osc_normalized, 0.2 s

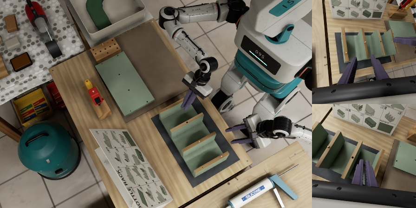R 492 -93 181, 50 2 -87, 5 -100 1, 6. L 457 158 243, 33 -47 -82, -24 -88 40, 44. Base. Camera 937 314 1628, -22 -32 -92, -75 66 -5

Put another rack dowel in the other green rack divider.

[-0.030, 0.185, -0.015, -0.002, -0.001, 0.082, 1.00, 0.000, 0.000, 0.000, 0.000, 0.000, 0.000, 0.31, 0.000, 0.000, 0.000]
